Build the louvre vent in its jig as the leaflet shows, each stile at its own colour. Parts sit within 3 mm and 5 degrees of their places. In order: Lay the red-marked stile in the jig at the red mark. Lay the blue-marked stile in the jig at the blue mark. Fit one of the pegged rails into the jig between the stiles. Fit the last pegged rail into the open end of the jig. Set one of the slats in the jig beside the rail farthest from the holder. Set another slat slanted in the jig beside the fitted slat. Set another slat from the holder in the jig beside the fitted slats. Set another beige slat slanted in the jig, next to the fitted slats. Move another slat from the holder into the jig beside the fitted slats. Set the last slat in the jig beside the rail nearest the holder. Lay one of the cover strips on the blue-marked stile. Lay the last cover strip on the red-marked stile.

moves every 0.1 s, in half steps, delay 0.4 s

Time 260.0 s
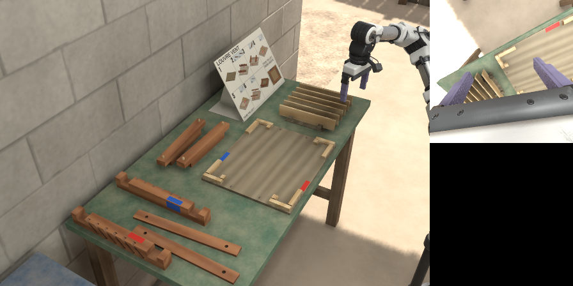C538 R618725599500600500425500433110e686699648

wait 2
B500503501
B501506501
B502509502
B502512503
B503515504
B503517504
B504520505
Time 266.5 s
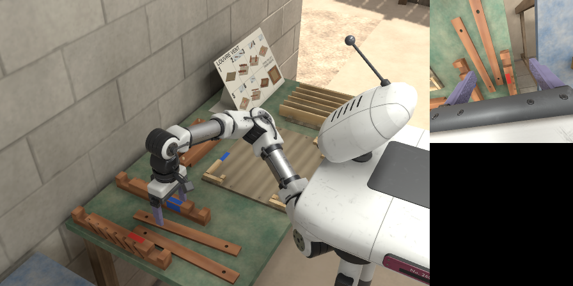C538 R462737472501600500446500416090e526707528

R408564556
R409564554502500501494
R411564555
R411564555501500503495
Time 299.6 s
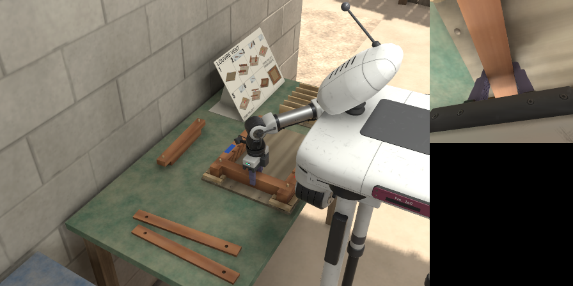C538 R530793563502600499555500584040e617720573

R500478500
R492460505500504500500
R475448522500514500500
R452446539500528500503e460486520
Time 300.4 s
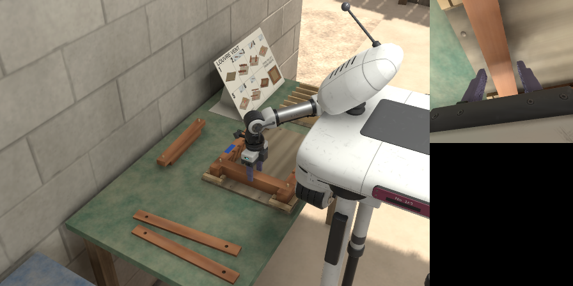C538 R528786565502600499558500581056e616716573

R407480577502556501500e411518534
R407482577502556501500e409514528
R407484577503556499500e407500517
R407482577503554499500
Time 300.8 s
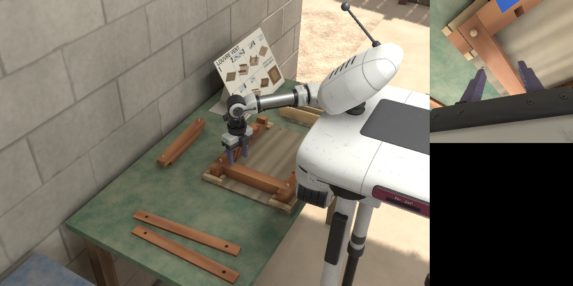C538 R512778578502600498581500558059e601716580

R407482577502554501500
R407482577503554502504
R407482577504556500500
R410484576504554500505
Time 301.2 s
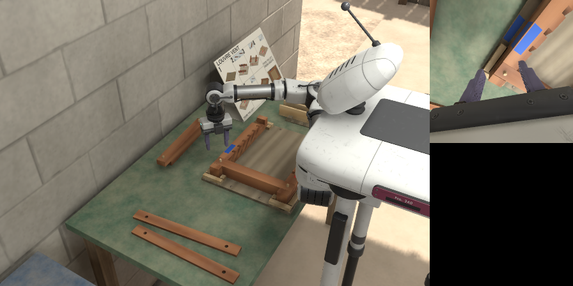C538 R493774594501600498598499522060e582717586

R415490572502550501500
R426502562502544501500
R448514545503532499500
R470522526504518500500
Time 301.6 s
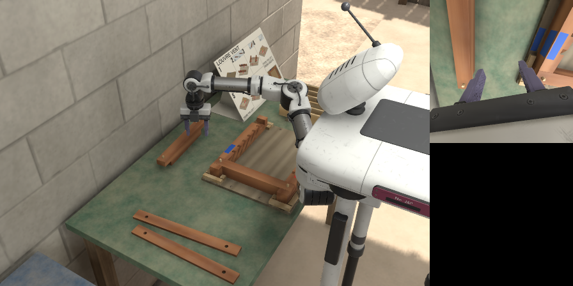C538 R474770610501600498598499483060e560717586

R489516514
R497506505502502501500
hold
hold
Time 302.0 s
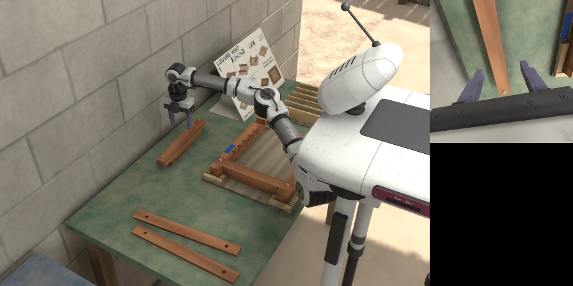C538 R459770622501600498589499454065e538721582

R500518500
R499538497
R499558497
R498568499
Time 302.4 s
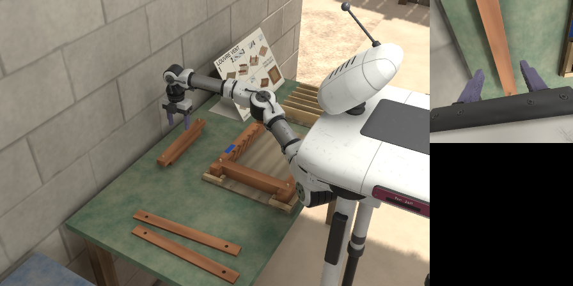C538 R458772624500600500587500450065e536722581

R500572500
R500568500
R500556500
R500542500500500500460
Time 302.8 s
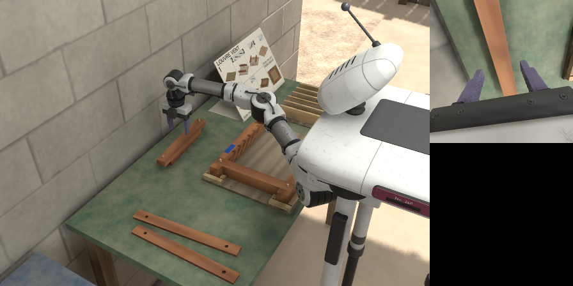C538 R457779624500600500587500451065e537725582

R500524500500500500460
R500508500500500500460
hold
hold
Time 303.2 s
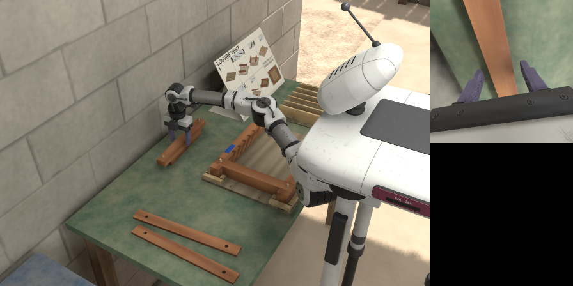C538 R457793624500600500587500451065e538731584

R500500500500500500460
R500500500500500500460
hold
R500496500
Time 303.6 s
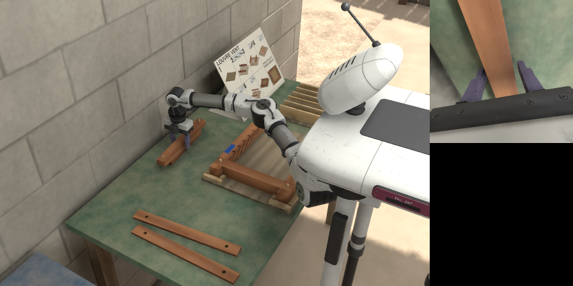C538 R457796624500600500587500450057e538733584

R501478498
R503456499500498500500
R514428500500494500500
R531414503500488500500
R559420504500478500500
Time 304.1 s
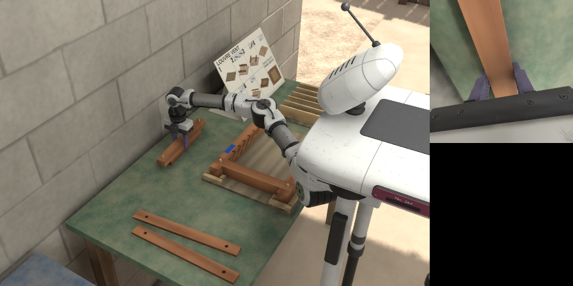C538 R457795624500600499587499451040e538733584

R587442505500468500500
R607468506500462500500
R616484507500458500500
R621494507500456500500
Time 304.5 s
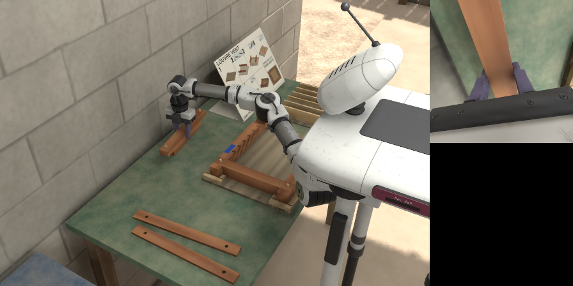C538 R462781624500600500590500456040e541726584

R622496505498454499500
R622496505498454499500
R622496505498454499500
R623496506500456500500e608510482
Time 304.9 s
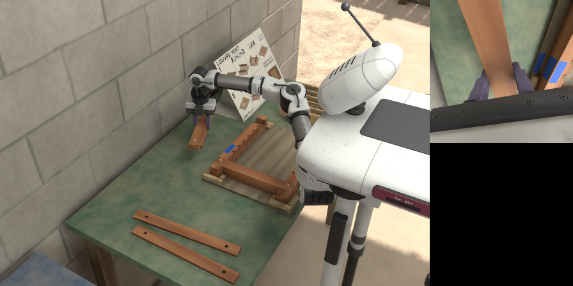C538 R484775625500600500599500483040e563720587

R621496507500456500500e605514476
R621498507500456500500e599510470
R622498505498454499500
R622496505498454499500
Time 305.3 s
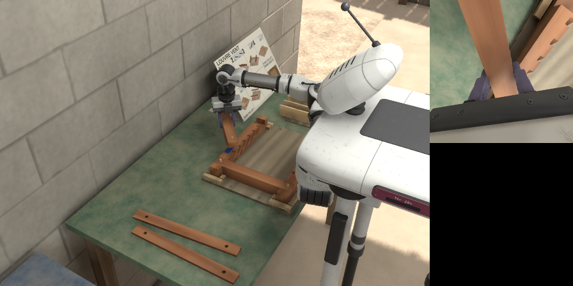C538 R509774625500600500599500517040e586719585

R621496507500456500500
R619494506500456500500
R619496506500456500500
R610502505500458500500
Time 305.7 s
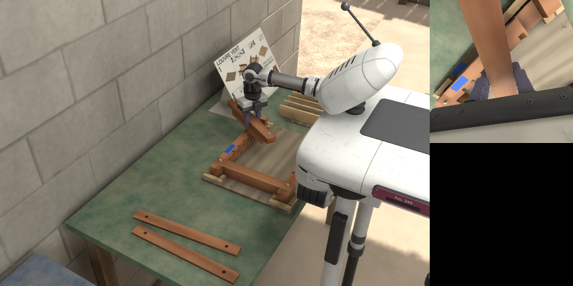C538 R534774626500600499588500548040e607721579

R597510507501464498500
R569520503501474498500
R541524502500486500500
R518516502500494500500
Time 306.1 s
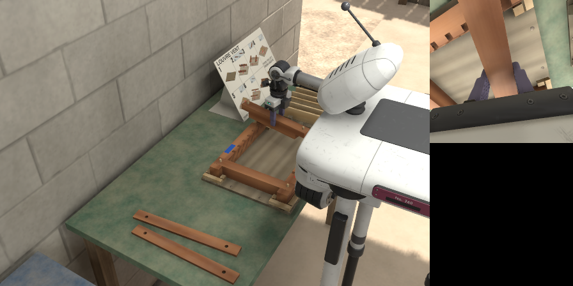C538 R559773627500600500568500573040e624724570

hold
hold
R498498499500500500500
hold
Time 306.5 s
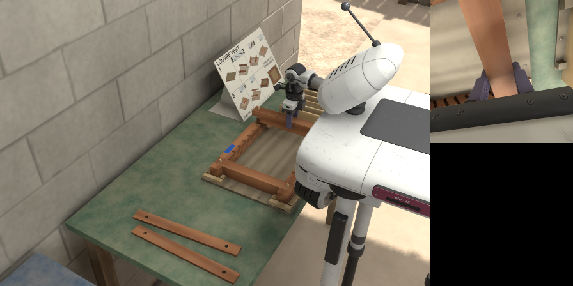C538 R572778628500600500555500583040e633727563

R501502498498500499500
R501504498
R501506498498500499500
R500508500
R497506501
R496502502
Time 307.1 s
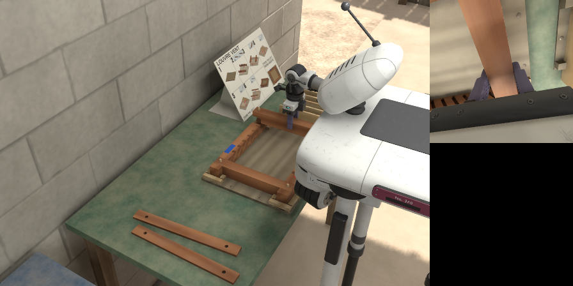C538 R572778628501600499555500584040e633728563

R497502501
R500504500502500501500
R501508498501500503500
R501508498500500504500
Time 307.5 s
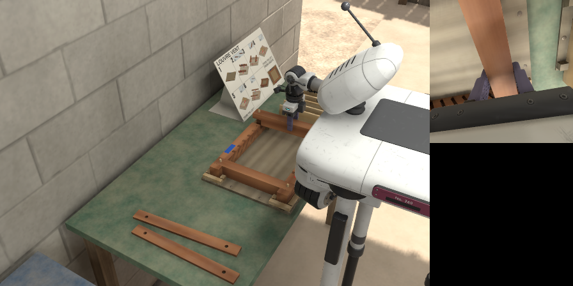C538 R572780628501600498555501584040e633729564

R501508498497500505500
R500508500492500505500
R498510499490500505500
R498510499491500506500
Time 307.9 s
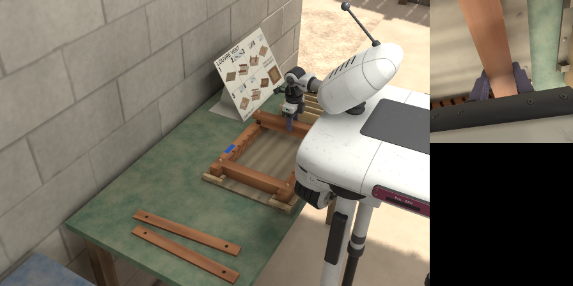C538 R572781628501600499555500584040e633729563

R499510497494500506500
R500508500
R502508501499500502500
R502504504
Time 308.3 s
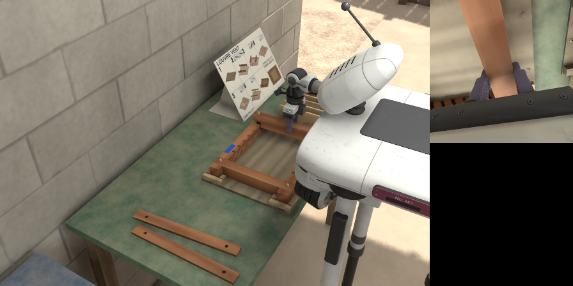C538 R572784628497600494555506583040e633732564

R502502504500500500500
R501502503504500498500
R500506500508500495500
R501508498510500495500
